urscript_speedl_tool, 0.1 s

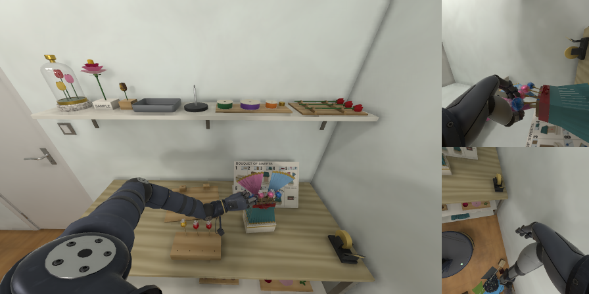R 472 402 -71, -32 91 -28, 69 42 59, 96, tips 15 -12 123, 21 106 124, 4 106 125, -13 107 122, -28 104 102. L 148 587 482, 69 26 68, -67 60 45, 30, tips 15 -24 124, 23 -68 125, 6 -71 125, -10 -43 56, -22 -42 51. Base. Head 34 32. Camera 845, 0 52 85, 100 0 0

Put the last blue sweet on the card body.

speedl(in_tool([0.000, 0.000, 0.000, 0.00, 0.00, 0.00]), a=5) # right
rq_move(0) # right
set_thumb([0.000, 0.000, 0.000]) # right
set_index([0.000, 0.000, 0.000]) # right
set_middle([0.000, 0.000, 0.000]) # right
set_ring([0.000, 0.000, 0.000]) # right
set_little([0.000, 0.000, 0.000]) # right
speedl(in_tool([0.000, 0.000, 0.000, 0.00, 0.00, 0.00]), a=5) # left
rq_move(163) # left
set_thumb([0.000, 0.000, 0.000]) # left
set_index([0.000, 0.000, 0.000]) # left
set_middle([0.000, 0.000, 0.000]) # left
set_ring([0.000, 0.000, 0.000]) # left
set_little([0.000, 0.000, 0.000]) # left
set_base([0.000, 0.000, 0.00])
set_head([0.00, 0.00])
